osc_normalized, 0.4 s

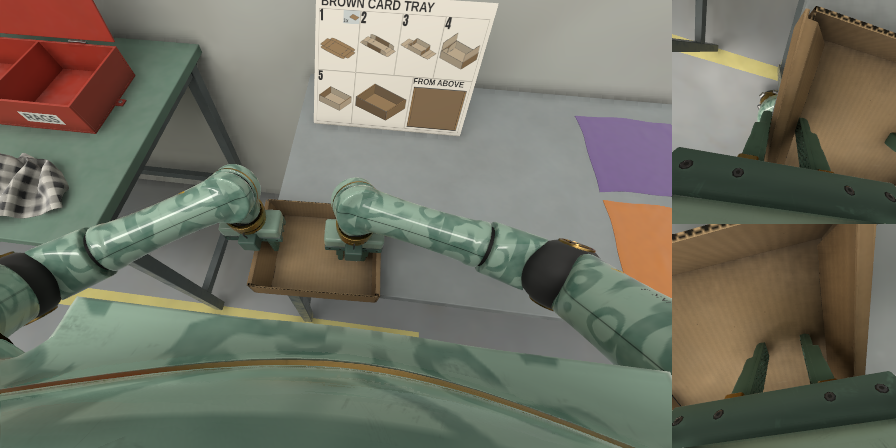R 347 0 795, -1 -1 -100, 6 -100 1, 39. L 340 189 813, 1 -5 -100, 6 -100 5, 30. Base. Head 7 63. Camera 111 7 1401, 45 5 -89, 12 -99 0

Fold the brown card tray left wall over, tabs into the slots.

[0.000, 0.000, 0.000, 0.000, 0.000, 0.000, 0.28, 0.004, 0.007, -0.015, 0.039, 0.003, -0.001, 0.47, 0.000, 0.000, 0.000, 0.000, 0.000]
